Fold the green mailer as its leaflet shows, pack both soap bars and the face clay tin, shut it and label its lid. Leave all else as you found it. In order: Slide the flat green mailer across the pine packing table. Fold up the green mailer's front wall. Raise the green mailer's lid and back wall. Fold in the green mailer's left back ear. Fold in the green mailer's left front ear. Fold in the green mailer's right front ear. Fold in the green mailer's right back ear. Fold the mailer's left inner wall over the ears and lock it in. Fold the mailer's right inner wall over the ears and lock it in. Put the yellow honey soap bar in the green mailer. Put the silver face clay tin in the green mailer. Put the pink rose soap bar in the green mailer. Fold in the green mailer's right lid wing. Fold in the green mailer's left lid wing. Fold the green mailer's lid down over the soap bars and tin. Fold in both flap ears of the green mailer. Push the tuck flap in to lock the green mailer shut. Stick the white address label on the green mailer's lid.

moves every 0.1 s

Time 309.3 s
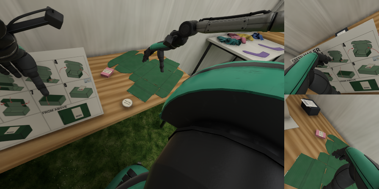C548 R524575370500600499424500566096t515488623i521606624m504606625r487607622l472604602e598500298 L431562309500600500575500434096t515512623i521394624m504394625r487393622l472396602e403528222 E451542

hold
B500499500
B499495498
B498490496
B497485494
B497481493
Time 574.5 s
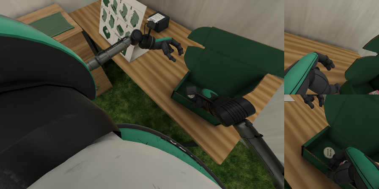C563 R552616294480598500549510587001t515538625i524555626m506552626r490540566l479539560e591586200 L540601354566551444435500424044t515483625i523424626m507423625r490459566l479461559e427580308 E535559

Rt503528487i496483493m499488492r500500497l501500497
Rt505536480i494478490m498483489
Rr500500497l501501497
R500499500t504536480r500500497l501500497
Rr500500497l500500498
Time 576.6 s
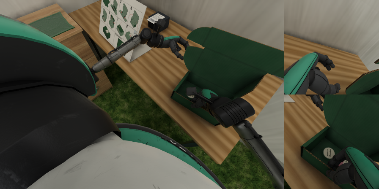C563 R552616294480598501549509587000t516539624i524552626m507550624r490542556l478542551e591586200 L550602357566548443435500424044t515483625i523424626m507423625r490459566l479461559e439582312 E535559

L505501478498499497500
L493501475497499496500
L488499474496500495500
L491497473494500494500
L497495472493500493500t501504500
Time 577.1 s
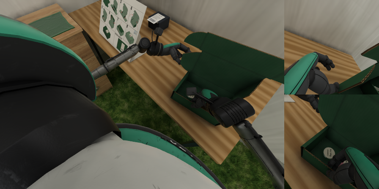C563 R552616294480598501549509587000t515539624i524552626m506549624r490543556l478542551e591586200 L550601344570539441435500424041t514479624i523424626m507423625r490459566l479461559e432586304 E535559

L505493473494501492500t501506500
L512490474494501493500
L517491480496500495500t503507501
L517495486498500498500t503500501i500503500m500503500
L515497491t502491501i500509500m500508500
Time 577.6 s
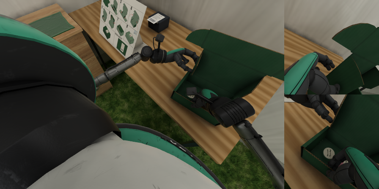C563 R552616294480598501549509587000t515539624i524552626m506549624r490543556l478542551e591586200 L554597334573527438435501424045t514484624i523424626m507423625r490459566l479461559e433589299 E535559

L512498495t501488500i500512500m500512500
L509499498t500488500i500513500m500512500
L506500499t501498499i500502499m499500500
L505500499t502491497i500502498m499500498r500500499l500500499
L506500499t502490497r500500497l500500498
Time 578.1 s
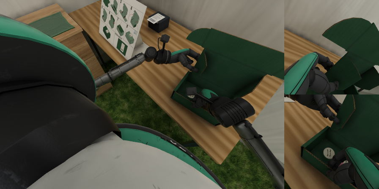C563 R552616294480598501549509587000t515539624i524552626m506549624r490543556l478542551e591586200 L559596332573527438435500424027t514475624i524434625m506432625r490459566l479461559e435590300 E535559

L506500499t502490498i500506499m500505499
L505500499t501492499i499507499m500505500
L505500500t501493499i499507499m500505500r500500499l500499499
L505500499t501492498m500504499r500500498
L505500499t501491498i500504499l500500499
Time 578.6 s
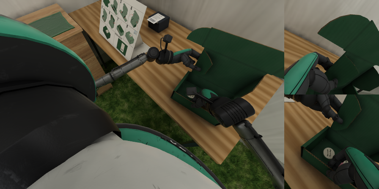C563 R552616294480598501549509587000t515539624i524552626m506549624r490543556l478542551e591586200 L561596331573527438435501424016t515469623i523438624m506437624r490460563l478460557e437590300 E535559

L505501499t502491498i500504499m500503499
L506501500t502491498i499505499m500503499r500499499l501500499
L505500500t502492498i499506499m500504499
L505500499t501492498i499506499m500504499
L504500499t501492498i500506499m500504499r500500499l500500499
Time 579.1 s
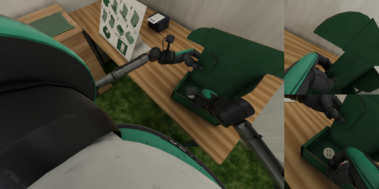C563 R552616294480598501549509587000t515539624i524552626m506549624r490543556l478542551e591586200 L563596331573527438435500424004t515462622i523443624m506442623r490459561l479460556e439590301 E535559

Lt502491497i500506498m500504499
Lt501493498i499505499
L501500500t500498499i499501499m500501499
L499500500t500501500i499499500m500499500r500500501l500500501
L497500500t500501500i500498500m500498500
L495500501t500502500i500498500m500497500
L494501502t500502500i500498500m500498500
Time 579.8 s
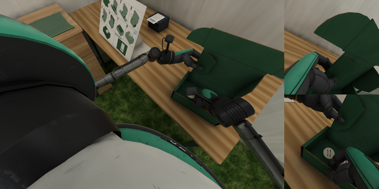C563 R552616294480598501549509587000t515539624i524552626m506549624r490543556l478542551e591586200 L562596331573527438435500424010t514465623i523440625m506439623r490459561l478460556e438590301 E535559

L494501503t501506500i500494500m500494500
L494501503t501512501i500489500m500489501r500500502l500500502
L495500503t501507501i501494500m500494501
L495500503t500511501i501493500m500493501r500500502
L495500503t501513501i501493501m500494501r500500502l501500501
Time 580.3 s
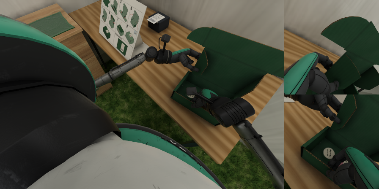C563 R552616294480598501549509587000t515539624i524552626m506549624r490543556l478542551e591586200 L559596332573527438435500424033t515477624i524429625m506429624r490459563l478460558e436590300 E535559

L493500504t501513500r500500502
L492500506l500500501
L492500508t500502500
L490500509t500496500m500499500l500501501
L479500514502500503500t500494500e484490505
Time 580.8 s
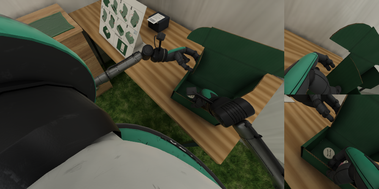C563 R552616294480598501549509587000t515539624i524552626m506549624r490543556l478542551e591586200 L554596335573527438435500424050t515488624i524423626m506424625r490459565l478460559e433589300 E535559

L467499519505500506500
L460498520507500508500
L462499518506500508500
L477499512504500505500
hold
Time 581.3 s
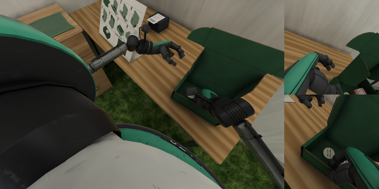C563 R552617294480598501549509587000t515539624i524552626m506550624r490543556l478542551e591586200 L537596344570541441436500424046t516484624i524423626m506423625r490459565l478461559e421581303 E535559

L501500501500501501500
L501500501
hold
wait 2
L501501501
hold
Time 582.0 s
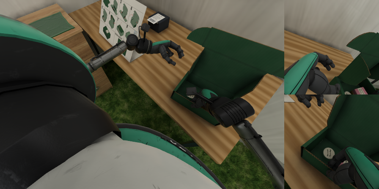C563 R552617294480598501549509587000t515539624i524552626m506549624r490543556l478542551e591586200 L537596344569542441435500424046t516484624i524423626m506423625r490459565l478461559e421581303 E535559

hold
L501500501
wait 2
L501492509503499503500t499505500i500494500m500494500
L502483517506500507500t499511500i500488500m500488500
L503475524509500512500t500513500i500487500m500487500
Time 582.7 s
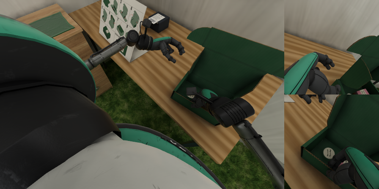C563 R552616295480598501549509587000t515539624i524552626m506550624r490543556l478542551e591586200 L538593347567547443435500424056t515489624i524417626m506417625r490459565l478461559e421578307 E535559

L504471529511500514500t500509500m500492500
L504468532512499515500
L504468532512499515500t500501500
L505468530512499515500
L506469527512500515500
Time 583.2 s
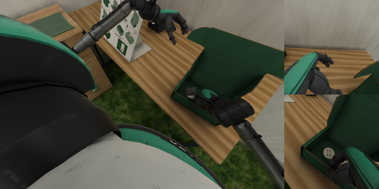C563 R552617294480598501549509587000t515539624i524552626m506549624r490543556l478542551e591586200 L539578363551574456436499423073t515497624i524409626m506409625r490459565l478461559e429566322 E535559

L512472519511501515500
L517474511510502515500
L523476502510503516500
L526478496510504516500
L529481491509504516500
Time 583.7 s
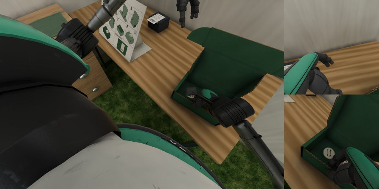C563 R552617294480598501549509587000t515539624i524552626m506549624r490543556l478542551e591586200 L547565368526592470433495426073t515497624i524409626m506409625r490459565l478461559e448556332 E535559

L531485487509504515500
L536490478509505513500
L540495470509505512500
L542498465508505511500
L541500463508504511500
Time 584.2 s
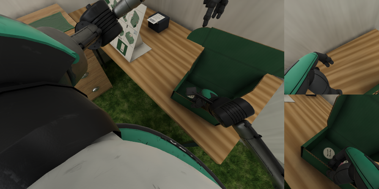C563 R552616294480598501549509587000t515539624i524552626m506549624r490543556l478542551e591586200 L565561356501599484429490430073t515497624i524409626m506409625r490459565l478461559e471547334 E535559

L534501461506504509500
L524502460505503506500e526492493
L507503460503502503500
L491503461
L480506463
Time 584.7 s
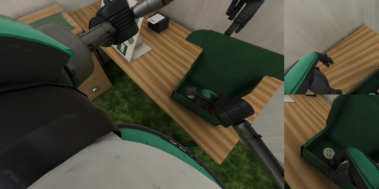C563 R552617295480598501549509587000t515539624i524552626m506549624r490543556l478542551e591586200 L572562335491599493427489433073t515497624i524409626m506409625r490459565l478461559e481546331 E535559

L475508465
L473512467499500501500
L474515468
L478517473t501502500
L484515480t501503500e488508501
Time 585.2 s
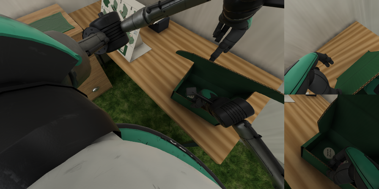C563 R552617294480598501549509587000t515539624i524552626m506549624r490543556l478542551e591586200 L560567319491599493427489432071t515495624i524409626m506409625r490459565l478461559e472553332 E535559

L492509490
L498503497t501504500
hold
hold
R500508499 Lt500503500
hold
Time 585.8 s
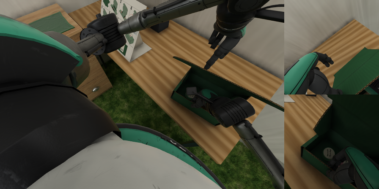C563 R552616294480598501549509587000t515539624i524552626m506549624r490543556l478542551e591586200 L557570315491599492427488433073t515497625i524409626m506409625r490459565l478461559e471554332 E535559

R500508501 L501501503 B498500500
R501508502 L502501504 B497500500
R502508503 L502500504 B496500499
R502508503 L502500505t500501499 B495500499
R503508505 L503500507 B494500499
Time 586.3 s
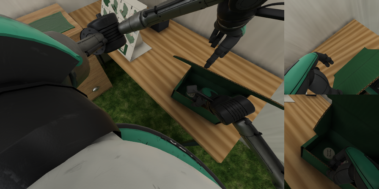C563 R553616296480598501549509587000t515539624i524552626m506550624r490543556l478542551e591586201 L558570317491599492427488433074t515498624i524409626m506409625r490459565l478461559e471553332 E535559

R503508505498499500500 L503500507 B493500499
R504508506 L504500508500499500500 B491499498
R504508508 L504501509t500501500 B490499498
R505508508 L504500509 B489500498
R505508508 L505500510t500500501 B489500498
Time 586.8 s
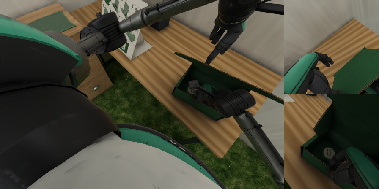C563 R555616300479598501548510587000t515539624i524552626m506550624r490543556l478542551e591586204 L559570321490599492428488432074t515498624i524409626m506409625r490459565l478461559e471553332 E535559

R505508510 L505500512 B488500498
R506508510499499500500 L506500513 B487499497
R506508511 L506500513500499500500 B486499497
R506508512 L506501513 B485499497
R507508512 L506501514 B485500498
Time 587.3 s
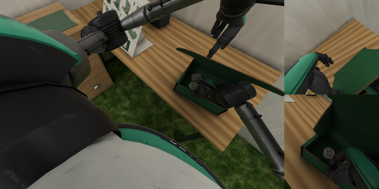C563 R558616307479598501548510587000t515539624i524552626m506550624r490543556l478542551e591586209 L562570327490599492428487431073t514497625i524409626m506409625r490459565l478461559e472552332 E535559

R507508512498499499500 L506500515t501500499 B484500497
R507508513 L507500515501499499500 B484500497
R507508513499499500500 L507501516 B483499497
R508508513 L507501516 B483499497
R508508514499499500500 L507500516500499500500t500501500 B482499497
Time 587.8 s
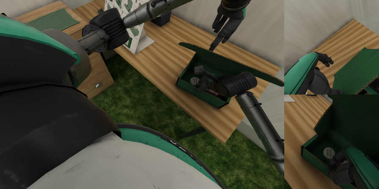C563 R562616314479598501547509588000t516539624i524552626m506550624r490543556l478542551e590585214 L566570335491599492429488431072t515497624i524409626m506409625r490459565l478461559e474551332 E535559

R508508514 L507500515 B482500497
R508508514 L507500516 B482500496
R507508514e500496511 L507500516t501502500 B483500496
R507508514498499500500 L507501517500499500500 B483499497
R508508514 L508501517 B483499497
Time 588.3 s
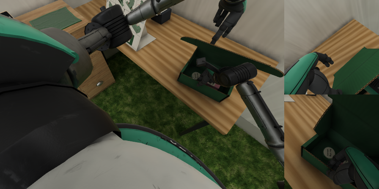C563 R566616323480598500546510588000t515539624i524552626m506550624r490543556l478542551e590583221 L570570344491599492430488430072t515497624i524409626m506409625r490459565l478461559e477549332 E535559

R508508514499499500500 L507501516 B482499497
R507508513 L506500515 B483500497
R507508512 L506500515500499499500t500502501 B483500497
R507508512498499500500 L506500515 B484500497
R507508512 L506501515501499500500 B484499497
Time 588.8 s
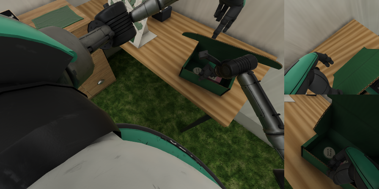C563 R569616331479598500545509589000t516539624i524552626m506550624r490543556l478542551e589582227 L573570352491599491430487429074t516498625i524409626m506409625r490459565l478461559e480547331 E535559

R507508511 L506500514 B485499497
R506508511 L506501513 B486499497
R506508510499499499500 L506500512t499500499 B487500497
R506508509 L505500512500499500500 B487500498
R506508508 L505500512 B488500498
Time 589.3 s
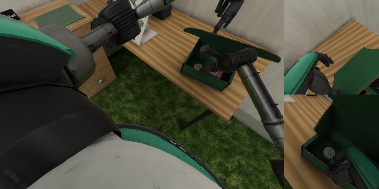C563 R572616338480598500544509589000t516539624i524552626m506550624r490543556l478542551e588580233 L576570358491599492431488429073t515497624i524409626m506409625r490459565l478461559e483545330 E535559

R505508507 L504501511 B489499498
R505508507498499500500 L504501509 B490499498
R505508506 L504501509 B490500498
R505508504 L504500508 B491500498
R504508503 L503500507 B493500499
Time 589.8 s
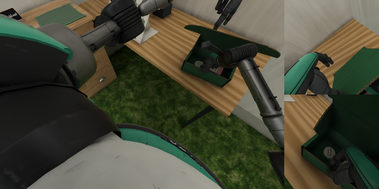C563 R574616343480598500543509590000t516539624i524552626m506550624r490543556l478542551e587578237 L578570363491599492431487428073t515498624i524409626m506409625r490459565l478461559e486543329 E535559

R503508502 L503500505500499499500 B495500499
R503508502 L503501504t501500500 B495500499
R502508501 L502501504
R502508499 B497500500
Rt504535481i494479490m499483490 L501500501
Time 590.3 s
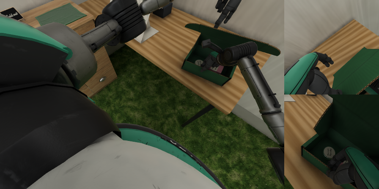C563 R575616345480598500543509590000t516539624i524552626m506550624r490543556l478542551e586577239 L579570365492599491432488428073t515497624i524409626m506409625r490459565l478461559e487542329 E535559

R501508498
R500509497 L500501501
R500510497
R500511497
hold
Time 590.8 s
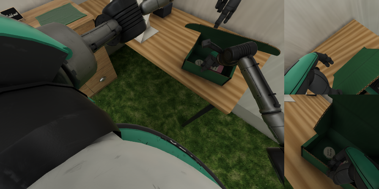C563 R575617345480598500543509590000t516539624i524552626m506550624r490543556l478542551e586577239 L578570366492599491432488428073t515497624i524409626m506409625r490459565l478461559e487542329 E535559

Lt500501501
hold
hold
Lt500501500
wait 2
R500510497 L501500501t499501499
Re501506499 L501499501e501503502
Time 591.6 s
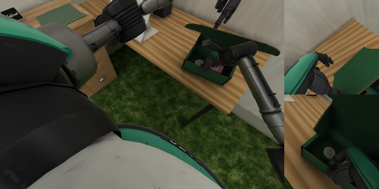C563 R575616345480598500543509590000t516539624i524552626m506550624r490543556l478542551e586577239 L579570366492599491432488428073t516497625i524409626m506409625r490459565l478461559e487542329 E535559

Re502510500 Le501506503
R500509497e504514501 Le501509504
Rt505536480i494480490m499485490e504515501 Le501509505
Re505517502 L500499501e502511506
Re506519503 Le503512506
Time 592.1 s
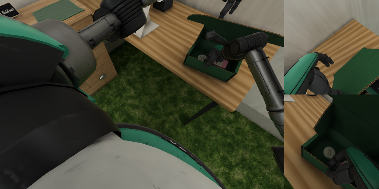C564 R574609343480598500543509590000t516539624i524552626m506550624r490543556l478542551e587576238 L577563364492599491432488428073t515497624i524409626m506409625r490459565l478461559e487540329 E535559

Re507521504 Le503513507
R500508498e507522505 Le504514507
Re507522506 Le505514507
Re506522506 L501499500e505514507
Re506522507 Le505513507
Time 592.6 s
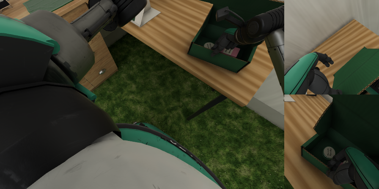C567 R570597338480598500543509590000t516539624i524552626m506550624r490543556l478542551e588573237 L573549360492599492432488427073t515497624i524409626m506409625r490459565l478461559e485534328 E535559

R500509498e506522507 Le506514507
Re506521507 Le506513507
Re506519507 L501501501t501501500e506512506
Re505517506 Le505510505
R500510498e503515505 Le505509504
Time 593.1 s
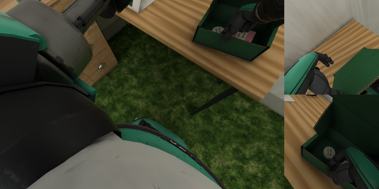C569 R567584334480598500542509590000t516539624i524552626m506550624r490543556l478542551e588570238 L570537355492599492433488427073t515497624i524409626m506409625r490459565l478461559e485528327 E535559

Re502513504 L501501500e504507503
Le502504503
R500511498 L501502501
hold
R500510498
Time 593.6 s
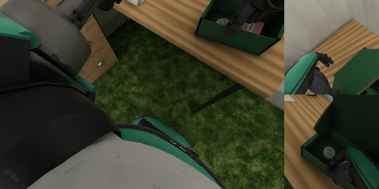C569 R565580333480598500542509590000t516539624i524552626m506550624r490543556l478542551e588569238 L568532354492599492433488427073t515497624i524409626m506409625r490459565l478461559e484526326 E535559

hold
hold
R500511499 E499499
E487486
E461458
E428424
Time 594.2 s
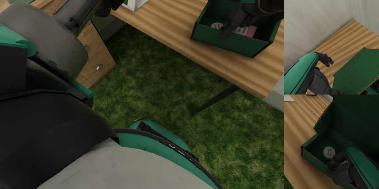C567 R560580335480598499537509592000t516539624i524552626m506550624r490543556l478542551e587570242 L562533356492599491436488424073t515497624i524409626m506409625r490459565l478461559e480526325 E532556

E402396
R500511498498500500500 E391384
E400393
E426422
hold
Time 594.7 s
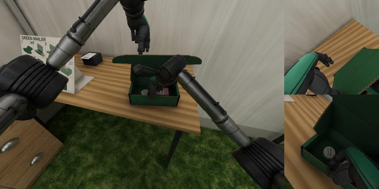C540 R505589343483598490490509599000t516539624i524552626m506550624r490543556l478542551e572579273 L496542363497599488480488403073t515497624i524409626m506409625r490459565l478461559e438535296 E504525

hold
hold
Lt500501501
hold
hold
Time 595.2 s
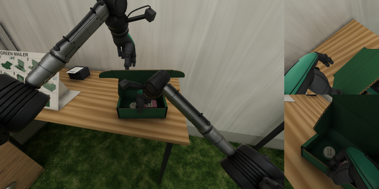C536 R497591343484598489484509598000t516539624i524552626m506550624r490543556l478542551e569580277 L488544362498599488486488402074t515498625i524409626m506409625r490459565l478461559e434537292 E500521

hold
R501510499t502520492i497490496m499492496 Lt500500499
Rt501500500i500499500m500499500
R501509499t500499500i500501500m500501500
R501507499t500499500i500501500m501502500
R500502499t499499500i500503500m500502500
R500498499t499498500i500503500m500503500
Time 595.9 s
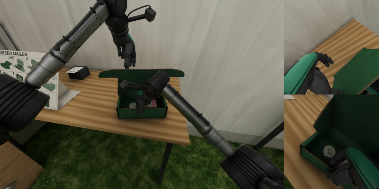C537 R498592342485598487484510598002t516536624i524554626m506552624r490543556l478542551e569580276 L488544362498599488486488402072t515497624i524409626m506409625r490459565l478461559e434536291 E500521

R500496499501500500500t499492499i500513500m500510500r500498504l500499503 Lt500501500
R501494499503500501500t499497499i499504499m500504500l500498504
R503489497506499501500t500494500i499506499m500508501r500497504l500499502
R505483494510498501500t500491500i500507499m500510501r500499505l501498503
R512481490511498502500t500486501i500514500m500516501l501499503 Lt500501500
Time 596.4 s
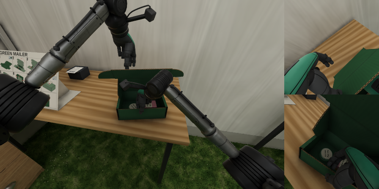C537 R499587341484599496482501598021t515528624i524564625m506563625r490540561l478540554e572581276 L488544362498599488486488402072t515497624i524409626m506409625r490459565l478461559e434536291 E500521

R521484486510499502500t500484500i500516500m500517500r500501503l501499503
R533488481506499501500t500483500i500517500m500518500r500500502 Lt500502500
R541492478t500482500i500517500m500517500r500500502l500500502
R546495476500500500500t500489500r500500502
R548496476l500500502 L500501499
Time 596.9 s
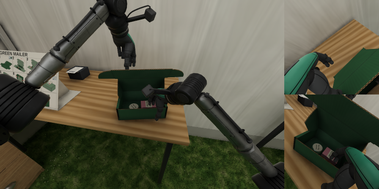C537 R516581331482598506481491598072t515503624i524590626m506590625r490540565l479539558e588583265 L488544362498599488486488402073t515497624i524409626m506409625r490459565l478461559e434537291 E500521

R548496479 L498503496501499500500
R549495483497501499500 L496507492502497500500
R551495490495502498500e533487477 L493514486503495499500
R552494496494503497500 L491520481504495499500
R550494500494504497500 L492525478504496499500
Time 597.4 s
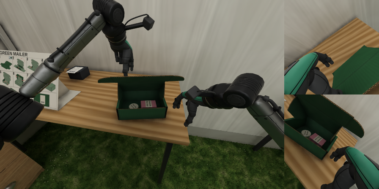C537 R542578324484599502484496599075t515502624i524592626m506591625r490540566l479539559e606579251 L485549356499600493492493401073t515498624i524409626m506409625r490459565l478461559e427543290 E500521

R546494501495504498500 L496527477502498500500
R535495501496503498500 L498530478
R522497500 L500532479
R510498500499501499500 L500533482500500500500
R503500500 L498533485t499501500
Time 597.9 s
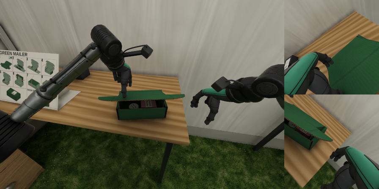C537 R558576324487599497488501599075t515502624i524592626m506591625r490540566l479539560e612575246 L484565345500600495494495400073t516498624i524409626m506409625r490459565l478461559e418556284 E500521

L497532487501500500500
L495531489503500500500
L494526492503500500500
L495520494503500500500t499500500
L497511497t499499499
